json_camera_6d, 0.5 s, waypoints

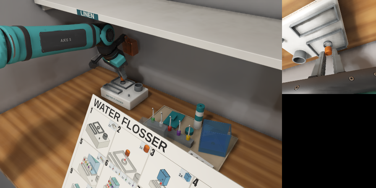R -81 -82 1024, 30 61 74, -67 -42 62, 17. Camera 1456, 0 -83 -56
{"arm": {"position": [-0.081, -0.082, 1.024], "rotation": [-0.683, 0.676, -0.279, -0.666, -0.418, 0.618], "gripper": 0.017}}

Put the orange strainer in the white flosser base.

{"arm": {"position": [-0.081, -0.073, 1.031], "rotation": [-0.683, 0.675, -0.279, -0.666, -0.418, 0.618], "gripper": 0.015}}
